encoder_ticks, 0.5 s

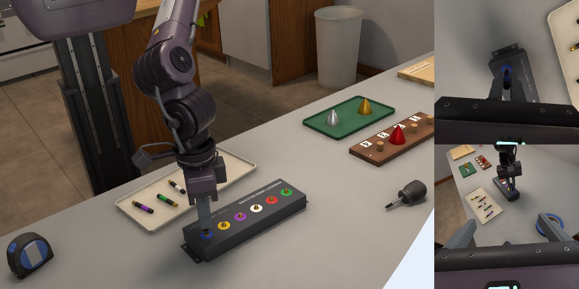R joints 65 83 -70 98 -50 45 -130, 495 -283 1075, 21 83 -52, 95 -31 -11, 110. L joints 89 -7 -132 42 -57 29 -140, 609 38 871, 0 -1 -100, -95 30 0, 12. Torso joints 788. Camera 1208 -175 1383, -80 34 -50, 44 89 -11
2785,2987,1255,3160,1480,2563,569,110,3059,1973,542,2522,1394,2382,454,12,788

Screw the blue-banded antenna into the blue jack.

2785,2988,1255,3160,1481,2563,569,110,3083,1985,553,2553,1384,2380,454,25,788
